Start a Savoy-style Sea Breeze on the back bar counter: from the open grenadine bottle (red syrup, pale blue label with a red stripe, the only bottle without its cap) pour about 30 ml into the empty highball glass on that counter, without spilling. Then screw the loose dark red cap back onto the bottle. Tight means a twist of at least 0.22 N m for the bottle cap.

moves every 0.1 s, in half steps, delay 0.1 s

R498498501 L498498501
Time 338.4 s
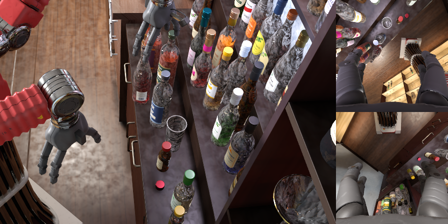C553 R463714375500600500561500579126t518426647i518574647m482574647r482426647e392670336 L513701464500600500439500421126t518574647i518426647m482426647r482574647e455656521

Rt500504500i500496500m500496500r500504500 L496504497498498501500t500496500i500504500m500504500r500496500
Rt500507500i500493500m500493500r500507500 L494514492496494502500t500493500i500508500m500508500r500492500
Rt500510500i500490500m500490500r500510500 L489536483493488504500t500490500i500510500m500510500r500490500
Rt500510500i500490500m500490500r500510500 L482558473489482505500t500490500i500510500m500510500r500490500
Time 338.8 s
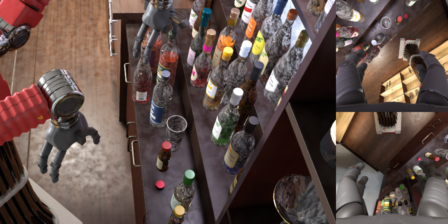C553 R463715375500600500561500579117t518434647i518566647m482566647r482434647e392670336 L512705462499600497443497418117t518567647i518434647m482434647r482566647e456657522

Rt500508500i500490500m500490500r500510500 L477582462487474509500t500491500i500510500m500510500r500490500
Rt500506500i500490500m500490500r500510500 L475596459483470511500t500494500i500510500m500510500r500490500
Rt500505500i500491500m500491500r500509500 L474608457481468512500t500495500i500509500m500509500r500491500
Rt500506500i500496500m500496500r500504500 L473610460479466513500t500494500i500504500m500504500r500496500
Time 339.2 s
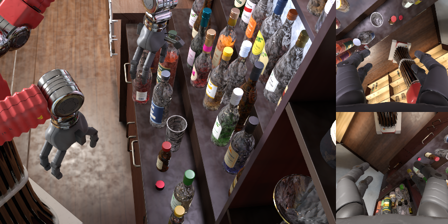C553 R463715375500600500561500579097t518442647i518555647m482555647r482445647e392670336 L507722454494599487459486410097t518557647i518445647m482445647r482555647e458662525

Ri500501500m500501500r500499500 L473606460479466511500t500497500
Rt500506501i500485500m500485500r500515500 L471610461477466512500t500493501i500517500m500517500r500484500
Rt500497500i500499500m500499500r500501500 L471608461474466511500t500503500i500501500m500501500r500499500
Rt500499499i500500499m500500499r500500499 L472610462472466512500t500500499i500499500m500499500r500501500
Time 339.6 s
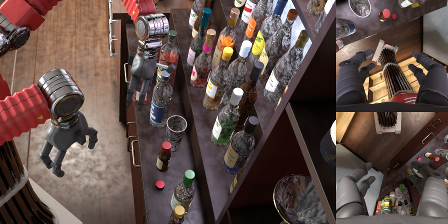C553 R463715375500600500561500579082t518449648i518547647m482547647r482453647e392670336 L502745445490595470484469406080t518551647i518455647m482455647r482546647e462672529

Rt500502499i500498499m500498499r500502499 L472608462470466511500t500498500i500500499m500500499r500499500
Rt500503500i500502500m500502500r500498500 L470604463467466510500t500497499i500497499m500497499r500502499
Rt500502500i500502500m500502500r500498500 L469600464464466509500t500498500e505570527
L470590466463468507500e504566521
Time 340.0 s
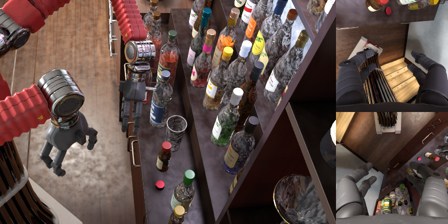C553 R463715375500600500561500579083t518449647i518548647m482548647r482452647e392670336 L496768436492585448510449415082t518550647i518452646m482452646r482548647e465687535

R499500503499500498500 L470578471462468505500r500502500e499566521
R498508505500498496500 L470568477462468505500
R497522513501494493500 L469556482462468504500
R496536518499492489500 L469544487461470502500
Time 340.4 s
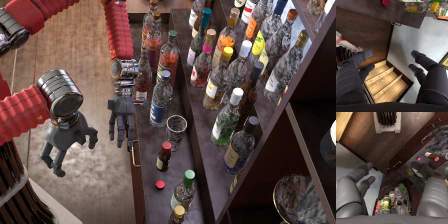C553 R463716375502600500560499580084t518450647i518550647m482550647r482450647e392670336 L490785430503568427531430436085t518550647i518449646m482449646r482550646e465700539

R496552522498490483500 L471532492460470500500
R495564530497486477500 L474524502461468502500
R496572536498484474500e489518474 L476516510462466501500
R494576537498482474500 L476508514462466499500
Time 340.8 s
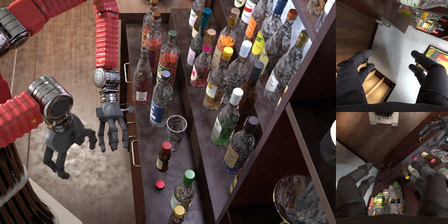C553 R463728380515599499552493585085t518450647i518550647m482550647r482450647e390674331 L485791429520545413544417467085t518550647i518449646m482449646r482551646e464710542

R494574537498482474500 L478502522462466499500
R495572534498482474500 L481496530464466500500
R496572533498482474500 L484492539466464499500
R496572533497482472500 L485488546466462499500
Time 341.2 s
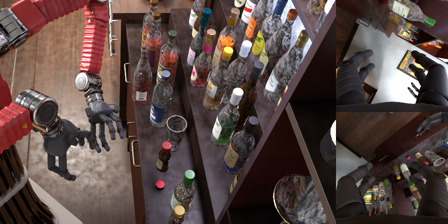C553 R463744388533594500539486591085t518450647i518550647m482550647r482450647e389679327 L481791434542522412548412501085t518550647i518449646m482449646r482551646e458722547

R494572532497482472500e508528494 L485486555467462501500
R494568532498484474500e512532496 L487484558467462501500
R496568531498484474500e514538497 L488484564469460500500e448542522
R496566529498482474500e517548498 L491484567471460501500e445540521
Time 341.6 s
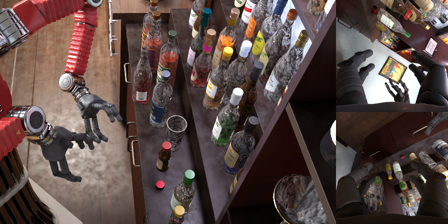C553 R463759395551586504524482595085t518450647i518550647m482550647r482450647e391685325 L479788446565503424544417535085t518550647i518449646m482449646r482551646e451730550

R496568529497482472500e517558498 L493486575470458504500e446534518
R496564529497482472500 L493488575471458505500
R496562529498482474500 L494492577473458505500
R497560526498482474500 L497494578474458506500
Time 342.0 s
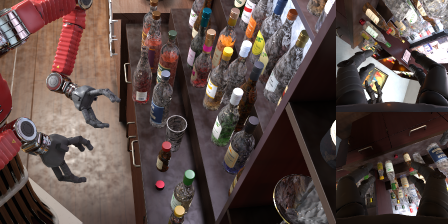C553 R463775402567574511505481598085t518450647i518550647m482550647r482450647e396701325 L478785464587491451530430565085t518550647i518449646m482449646r482551646e438738555

R497560526497482472500 L497496580472458507500
R497560526497484472500 L497498580473458509500
R497558526497484472500 L500502576471460510500
R499556525497482472500e495582503 L501506573472460512500
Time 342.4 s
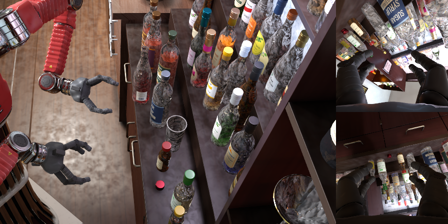C553 R462788408578560518490483598085t518450647i518550647m482550647r482450647e396719325 L478785482598491481512446584085t518550647i518449646m482449646r482551646e429740558

R498554523497482472500e490578503 L502510566471460513500
R498554523498482474500e485580505 L504512561469462513500
R496556524500482473500e480582505 L505514558467464514500
R500552522499484471500 L505516551467466514500
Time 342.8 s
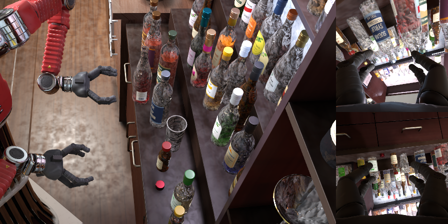C553 R463798412584547527476488596085t518450647i518550647m482550647r482450647e395732325 L479788494600498506494464593085t518550647i518449646m482449646r482551646e424743559

R498556523497482472500 L507520541465468515500
R497552521498482474500 L507520532465470515500e482512500
R498548519497484477500 L505520524465472515500
R499538516497488481500 L505516515467476514500
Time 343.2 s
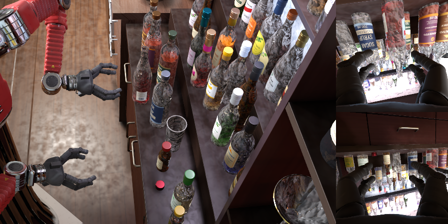C553 R462811418588529538462496592085t518450647i518550647m482550647r482450647e389751328 L481794504595516528473488596085t518550647i518449646m482449646r482551646e419745559

R498526514499492485500e476546510 L504512509474484511500
R497516508499494489500e475538504 L503508505483490506500
R499508503e482524500 L501504502491494504500
L500500500496498502500
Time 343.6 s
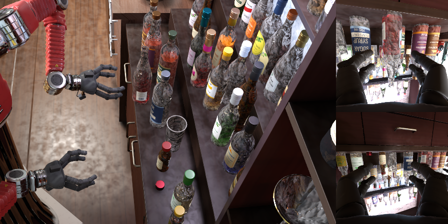C553 R462815420588523542457500590085t518450647i518550647m482550647r482450647e385758330 L481796505591525534465500594085t518550647i518449646m482449646r482551646e416746559

hold
hold
hold
hold
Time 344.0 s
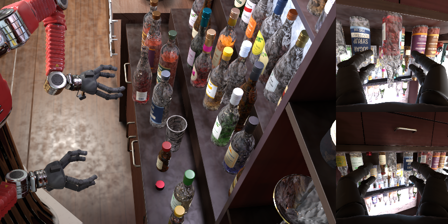C553 R462815420588523542457500590085t518450647i518550647m482550647r482450647e384759330 L481796505590526534465500594085t518550647i518449646m482449646r482551646e416746559

hold
R500494500 L501496502
hold
L500496500
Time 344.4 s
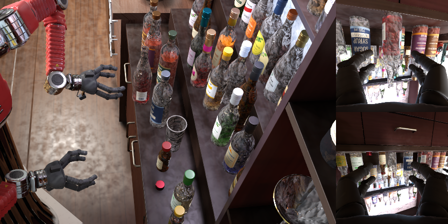C553 R462815420588523542457500590085t518450647i518550647m482550647r482450647e384759330 L482796505590526534465500594085t518550647i518449646m482449646r482551646e416746559

hold
hold
L505500502
L514502506
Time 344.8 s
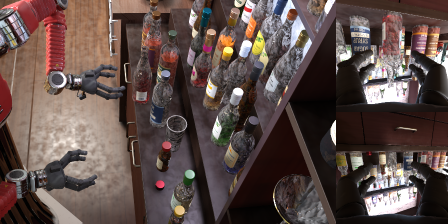C553 R462815420588523542457500590085t518450647i518550647m482550647r482450647e384758330 L482796505590526534465500594085t518550647i518449646m482449646r482551646e416746559

L530508512
L544514516
L555514520e529488499
L557512520i500501500m500501500r500499500
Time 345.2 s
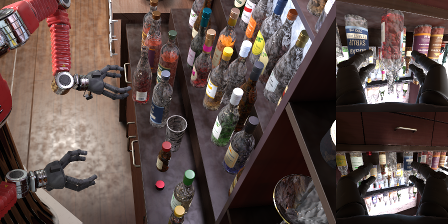C553 R462815420588523542457500590085t518450647i518550647m482550647r482450647e384758330 L490799508591526534465500594085t518550647i518449646m482449646r482551646e420745559

L555508520
L550504520t500499500
R498498501 L546502520r500499500
L540502518
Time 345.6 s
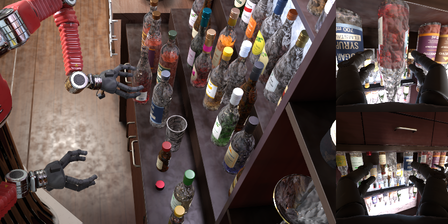C553 R462815420588523542457500590085t518450647i518550647m482550647r482450647e384758330 L501801512590526534465500594084t518550647i518450646m482450646r482550646e424743558

L530500512e517492498
L520500508
hold
hold
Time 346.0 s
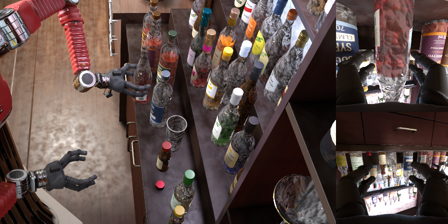C553 R462815420588523542457500590085t518450647i518550647m482550647r482450647e384759330 L507801514590526534465500594083t518549647i518450646m482450646r482550646e427741558

hold
Lt500497500i500504500m500504500r500496500
L500498500t500494500i500508500m500508500r500493500
Lt500491500i500511500m500511500r500490500
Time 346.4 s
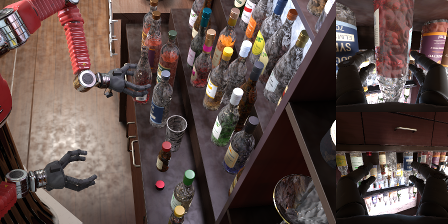C553 R462815420588523542457500590085t518450647i518550647m482550647r482450647e384759330 L506801514590526534465500594080t518548647i518452646m482452646r482548646e427741558

Lt500491500i500512500m500512500r500489500
Lt500505500i500507501m500512501r500488500
Lt500501500i500503500m500502500r500498500
Lt500486498i500523496m500521496r500478496
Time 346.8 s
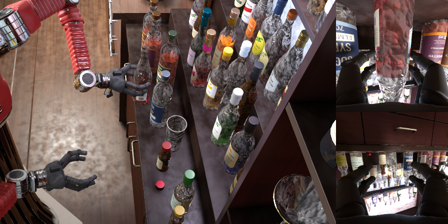C553 R462815420588523542457500590085t518450647i518550647m482550647r482450647e384759330 L506801514590526534465500594071t518546647i518458647m482461647r482541647e427741558

Lt500469494i500542487m500540486r500458487
Lt500461489i500554478m500552477r500445477
Li500553478
Lr500447477
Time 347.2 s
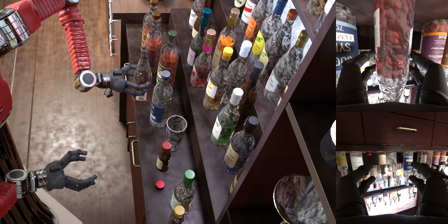C553 R462815420588523542457500590085t518450647i518550647m482550647r482450647e384759330 L507801514590526534465500594066t518542646i518461646m482463646r482539646e427741558

hold
hold
L493492499
L489486496
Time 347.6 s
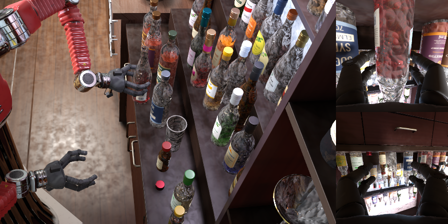C553 R462815420588523542457500590085t518450647i518550647m482550647r482450647e384759330 L507801514590526534465500594066t518542646i518460646m482463646r482539646e427741558

L483476484500500500500
L476464465500502500500
L469464435496502502500e513520489
L467468412496504504500
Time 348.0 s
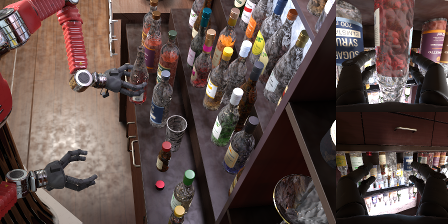C553 R462815420588523542457500590085t518450647i518550647m482550647r482450647e384759330 L502797509590527533466500594066t519542646i518460646m482463646r482539646e426741558

L473476397493506508500
L478484394492508511500
L488496392487510513500
L500504393484514517500
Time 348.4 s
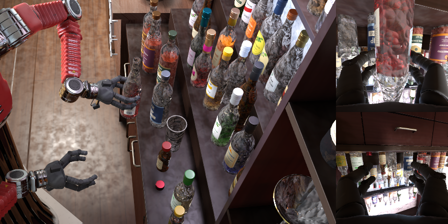C553 R462815420588523542457500590085t518450647i518550647m482550647r482450647e384758330 L497795485589537527470504595066t519542646i518460646m482463646r482539646e429758549

L510504394480516523500
L514500399479518524500e532542453
L519494412479518524500
L520488429479518524500
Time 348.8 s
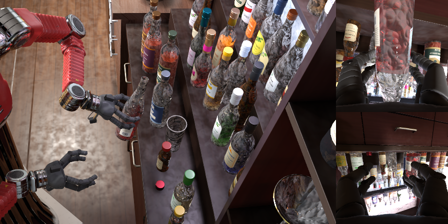C553 R462815420588523542457500590085t518450647i518550647m482550647r482450647e384759330 L499797466585552513479511597066t519542646i518460646m482463646r482539646e433768541

L523480439477518525500
L522476446479518524500
L522476451480516523500
L520476452479514526500
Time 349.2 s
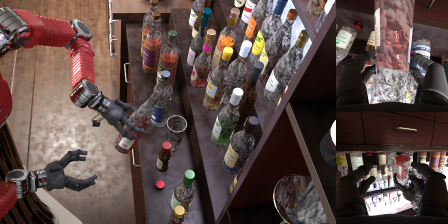C553 R462815420588523542457500590085t518450647i518550647m482550647r482450647e384759330 L504796453574567494487523597066t519542646i518461646m482463646r482539646e440769536

L516480456479514526500
L507482461481512525500
L499486467481508525500
L491488473481506525500
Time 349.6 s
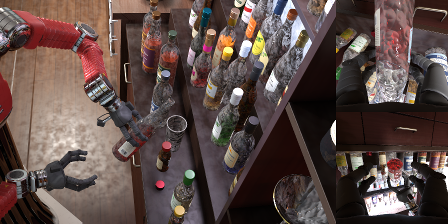C553 R463815420588523542457500590085t518450647i518550647m482550647r482450647e384759330 L506793443558578477490534593066t519542646i518461646m482464646r482539646e447768531

L485492479482504527500
L480494483484502526500
L476496488487502527500
L475496490487500527500
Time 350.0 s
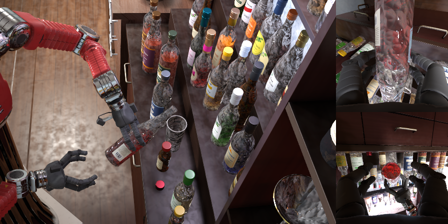C553 R462815420588523542457500590085t518450647i518550647m482550647r482450647e384759330 L503794438543584468486542590066t519542646i518461646m482464646r482539646e447769530

L479496493488500521500
L484496495491500518500
L487496496493500513500
L490494498494500510500
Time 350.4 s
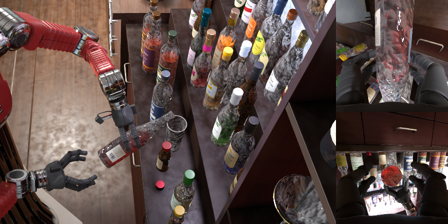C553 R462815420588523542457500590085t518450647i518550647m482550647r482450647e384759330 L499795437530587462479545587066t519543646i518461646m482464646r482539646e447770529

hold
hold
hold
hold
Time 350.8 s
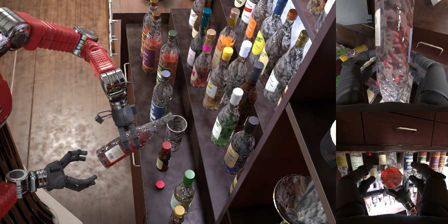C553 R462815420588523542457500590085t518450647i518550647m482550647r482450647e384759330 L498795436528587460478546586066t519543646i518461646m482464646r482539646e447770529

hold
Lm500550479
L496490500
hold
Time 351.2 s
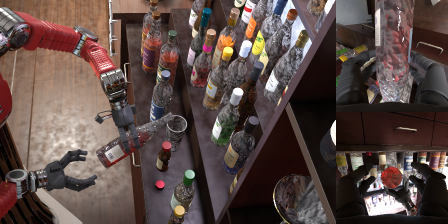C553 R462815420588523542457500590085t518450647i518550647m482550647r482450647e384759330 L498795436528587460478546586066t519543646i518461646m482464646r482539646e447770529

L496492502
hold
L496492502499500503500
L498488501496500509500
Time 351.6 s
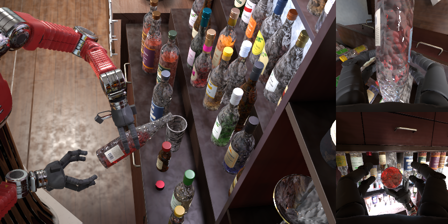C553 R462815420588523542457500590085t518450647i518550647m482550647r482450647e384759330 L498795436528587460478546586066t519543646i518461646m482464646r482539646e447770529

L500486500492502515500
L501482502491502518500
L499476503491502518500
L499474503491500518500
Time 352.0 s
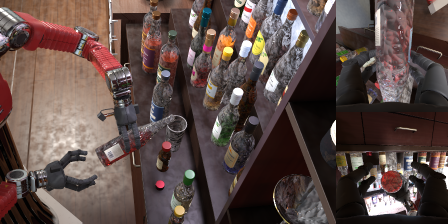C553 R463815420588523542457500590085t518450647i518550647m482550647r482450647e384759330 L498794436519588456475548584066t518543646i518461646m482464646r482539646e447770529

L501474502491500518500
L501474502491500518500
L499472503491500518500
L499474503492500515500
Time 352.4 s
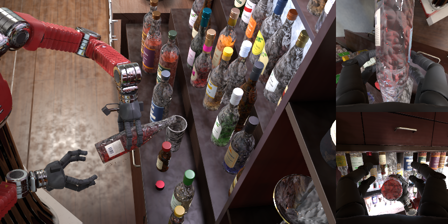C553 R463815420588523542457500590085t518450647i518550647m482550647r482450647e384759330 L498790436508587451469549581066t518543646i518461646m482464646r482539646e450769528

L498476501493500513500t500460488i500554477m500552477r500446476
L498478501496500509500
L498480501496500506500
L497482504496500506500
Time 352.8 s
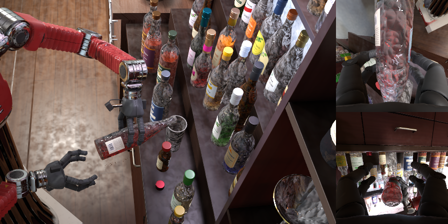C553 R463815420588523542457500590085t518450647i518550647m482550647r482450647e384759330 L498787436501585447465550579066t518542646i518461646m482464646r482539646e451768527

L497484504
L498488501497500504500
L498490501
hold
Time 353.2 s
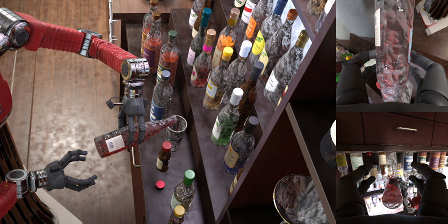C553 R462815420588523542457500590085t518450647i518550647m482550647r482450647e384759330 L498786436499584446463550578066t518542646i518461646m482464646r482539646e452768526

L497490504
hold
hold
hold
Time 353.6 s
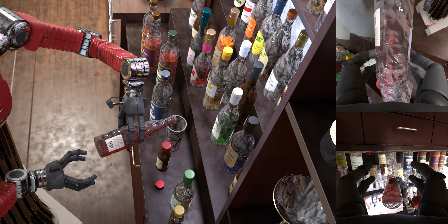C553 R462815420588523542457500590085t518450647i518550647m482550647r482450647e384759330 L498785436499584446463550578066t518542646i518461646m482464646r482539646e452768527

hold
hold
hold
hold
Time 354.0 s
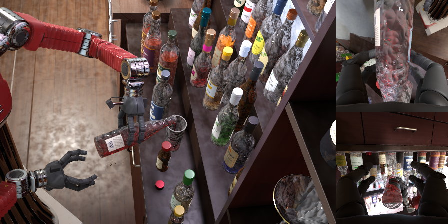C553 R462815420588523542457500590085t518450647i518550647m482550647r482450647e384759330 L498785436499584446463550579066t518542646i518461646m482464646r482539646e452768527

L498492501
L498496501501500497500
L498504501504500494500
L496514502507500487500
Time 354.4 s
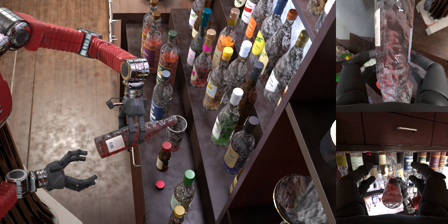C553 R462815420588523542457500590085t518450647i518550647m482550647r482450647e384759330 L498786436500584447464550579066t518542646i518461646m482464646r482539646e452768527

L497522504509500482500
L496522502512500479500
L496518500512500476500
L496514500513500473500
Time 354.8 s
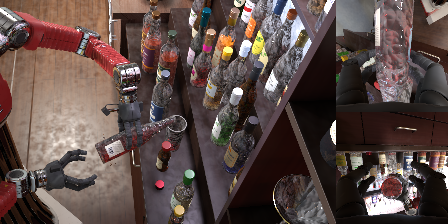C553 R462815420588523542457500590085t518450647i518550647m482550647r482450647e384759330 L499793436515588454472548583066t518542646i518461646m482464646r482539646e449769529

L496508502513500473500
L503500505513500473500
L508494507514500470500
L513490509516500470500
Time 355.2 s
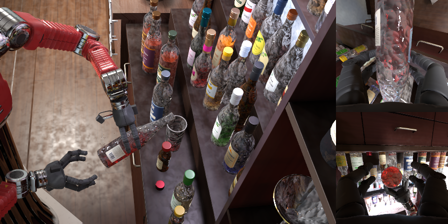C553 R462815420588523542457500590085t518450647i518550647m482550647r482450647e384759330 L500795437531587462481545587066t519542646i518461646m482464646r482539646e448769530

L514486511516500470500
L516486514516498470500
L513488518516498470500e496504500
L513490521517496471500e494506501
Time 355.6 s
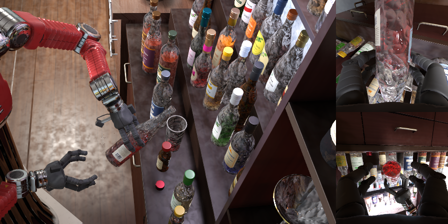C553 R462815420588523542457500590085t518450647i518550647m482550647r482450647e384759330 L504794439551581473490537592066t519542646i518461646m482464646r482539646e449767530

L513492522518494473500e495502503
L513494527518492473500e494498505
L513496529518492473500e492500506
L513496534518490473500e492502506
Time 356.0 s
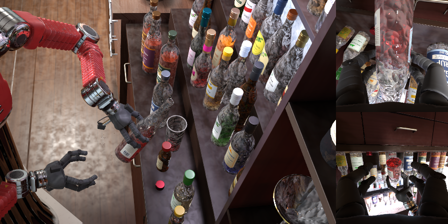C553 R463815420588523542457500590085t518450647i518550647m482550647r482450647e384758330 L509794445570570487493525597066t519542646i518461646m482464646r482539646e446768531

L513496534518490473500
L511496535518488473500
L511498535518488473500
L513498536518488473500
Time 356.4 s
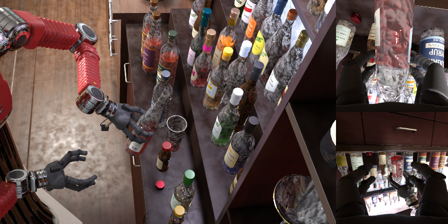C553 R462815420588523542457500590085t518450647i518550647m482550647r482450647e384759330 L512794452582557499490516598066t519542646i518461646m482464646r482539646e445769532

L513498536518490473500
L514500529517490476500
L512506519516492479500
L511510508512492480500
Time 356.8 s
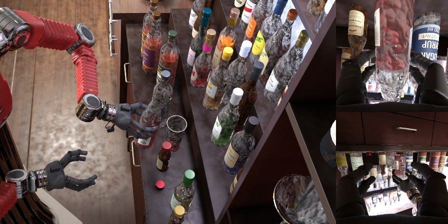C553 R462815420588523542457500590085t518450647i518550647m482550647r482450647e384759330 L516796459591538513484504599066t519542646i518461646m482464646r482539646e442771531

L508516503509494487500
L503514501505498493500
L498510501
L498506501
